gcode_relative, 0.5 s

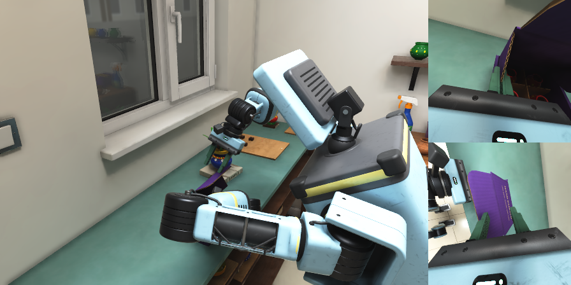R 532 -18 244, 31 35 -88, 94 0 33, 46. L 544 89 106, 93 1 -37, 1 -100 0, 2. Base. Camera 55 820 752, 45 -80 -40, -87 -49 0

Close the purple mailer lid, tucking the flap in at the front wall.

T1 G91 G1 X-3.1 Y-0.1 Z-40.5 A-0.2 B-0.1 C0.2 S46.2
T2 G91 G1 X0.0 Y0.0 Z0.0 A0.0 B0.0 C0.0 S0.4
